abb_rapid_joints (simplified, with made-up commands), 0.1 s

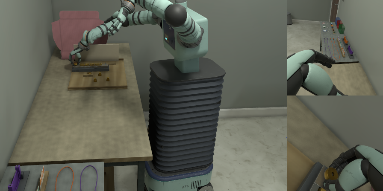R joints 56 64 -59 83 64 -62 74, 605 -366 57, -1 1 -100, 97 -25 -1, 19, tips 12 23 104, 18 55 105, 3 53 105. L joints 122 76 -78 123 129 -137 -131, 484 234 458, 76 -17 -63, -2 -97 24, 81, tips 13 10 103, 18 -89 104, 3 -89 105. Torso joints 240. Base. Camera 718 1663 860, -24 -85 -46, -96 26 2
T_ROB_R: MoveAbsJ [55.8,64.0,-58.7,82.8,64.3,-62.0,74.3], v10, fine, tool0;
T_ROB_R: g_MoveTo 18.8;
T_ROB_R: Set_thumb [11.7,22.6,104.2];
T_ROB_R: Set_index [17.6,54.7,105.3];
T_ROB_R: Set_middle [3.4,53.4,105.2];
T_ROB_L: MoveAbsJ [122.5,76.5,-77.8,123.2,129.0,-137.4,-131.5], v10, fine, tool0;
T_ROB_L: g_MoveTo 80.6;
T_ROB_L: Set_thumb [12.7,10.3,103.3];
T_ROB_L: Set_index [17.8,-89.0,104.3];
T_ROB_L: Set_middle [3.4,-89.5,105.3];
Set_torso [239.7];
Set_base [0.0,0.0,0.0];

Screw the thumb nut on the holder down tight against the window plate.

T_ROB_R: MoveAbsJ [57.8,58.3,-58.1,81.3,62.6,-83.9,106.3], v300, fine, tool0;
T_ROB_R: g_MoveTo 3.7;
T_ROB_R: Set_thumb [13.6,29.6,102.3];
T_ROB_R: Set_index [17.5,49.0,104.1];
T_ROB_R: Set_middle [3.6,50.3,103.8];
